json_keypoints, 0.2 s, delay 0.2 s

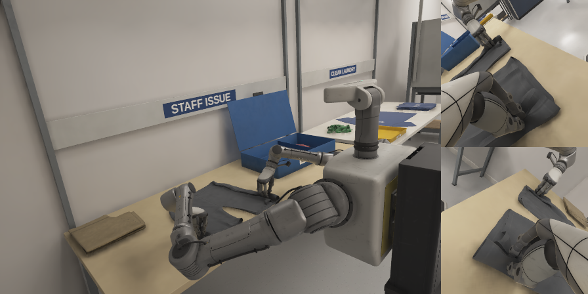R 655 -238 826, 0 0 -100, 0 100 0, 0, tips 18 48 131, 25 62 135, 6 61 134, -11 59 132. L 657 220 824, 0 0 -100, 0 100 0, 0, tips 17 -41 136, 26 -54 136, 6 -54 137, -12 -51 132. Base. Camera -279 827 1549, 74 -61 -29, -66 -75 -11
{"right": {"points": [655.1, -238.3, 945.6, 655.2, -248.3, 825.6, 655.3, -228.3, 825.6], "thumb": [18.5, 48.3, 130.9], "index": [25.2, 62.3, 134.6], "middle": [6.4, 60.9, 133.9], "ring": [-11.4, 58.8, 131.5]}, "left": {"points": [657.1, 219.6, 943.9, 657.3, 230.1, 824.0, 657.3, 210.1, 823.9], "thumb": [16.8, -40.7, 135.8], "index": [26.1, -54.4, 135.8], "middle": [6.4, -54.4, 136.9], "ring": [-11.6, -51.2, 131.7]}, "base": [0.0, 0.0, 0.000]}

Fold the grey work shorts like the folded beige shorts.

{"right": {"points": [656.1, -241.2, 953.5, 656.3, -249.7, 833.4, 656.3, -229.7, 833.6], "thumb": [19.5, 62.2, 124.7], "index": [23.1, 49.8, 129.6], "middle": [5.9, 55.9, 131.9], "ring": [-11.5, 58.8, 131.4]}, "left": {"points": [658.6, 222.9, 952.6, 658.3, 231.0, 832.5, 658.2, 211.0, 832.8], "thumb": [20.8, -72.0, 122.9], "index": [20.7, -37.3, 127.8], "middle": [5.5, -43.4, 131.1], "ring": [-11.6, -51.0, 131.7]}, "base": [0.0, 0.1, 0.000]}
